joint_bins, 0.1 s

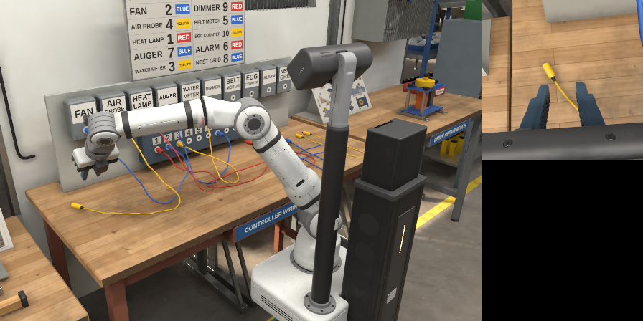R joints -62 29 67 -37 69 73, 485 523 140, 63 -2 -78, -3 -100 0, 30. Torso joints 213. Base. Camera -616 932 661, 68 -61 -40, -67 -75 1

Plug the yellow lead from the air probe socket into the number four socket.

129 132 129 127 123 131 71 128 128 128 128
